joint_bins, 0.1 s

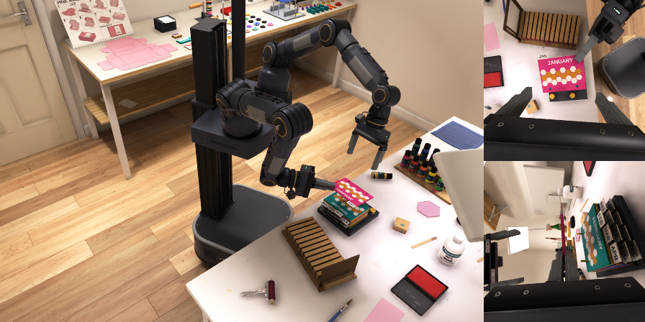R joints 25 66 -16 125 131 94 66, 464 -237 887, 94 32 -13, -8 -16 -98, 3. L joints -35 67 -7 54 9 64 81, 536 -174 997, -7 -33 -94, -80 59 -14, 110. Torso joints 572. Base. Camera 623 -1262 1826, -35 69 -64, 89 45 0

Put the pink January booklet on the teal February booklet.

129 131 128 126 127 129 128 0 128 128 128 128 128 128 128 255 128 128 128 128
